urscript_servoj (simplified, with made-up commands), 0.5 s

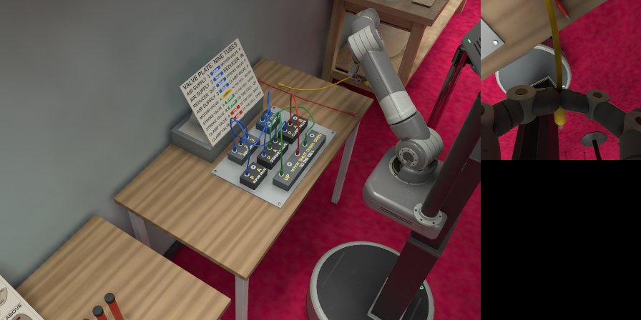R joints 13 49 -54 85 6 87 28, 435 -437 1084, -19 4 -98, -53 -84 7, 0, tips 0 -12 158, 30 106 172, 0 8 161, -30 94 176. Torso joints 859. Base. Camera -70 1207 2344, 39 -55 -74, -81 -59 0
servoj([0.2196, 0.8586, -0.9385, 1.4808, 0.1046, 1.5149, 0.4828])
rq_move(255)
set_thumb([0.000, -0.012, 0.158])
set_index([0.030, 0.106, 0.172])
set_middle([0.000, 0.008, 0.161])
set_ring([-0.030, 0.094, 0.176])
set_torso([0.859])
set_base([0.000, 0.000, 0.0000])

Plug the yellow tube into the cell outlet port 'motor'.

servoj([0.2351, 0.6538, -1.0613, 1.4602, 0.0454, 1.6051, 0.5371])
rq_move(254)
set_thumb([0.000, 0.000, 0.150])
set_index([0.030, 0.108, 0.171])
set_middle([0.000, -0.013, 0.147])
set_ring([-0.030, 0.092, 0.177])
set_base([0.000, 0.000, 0.0002])
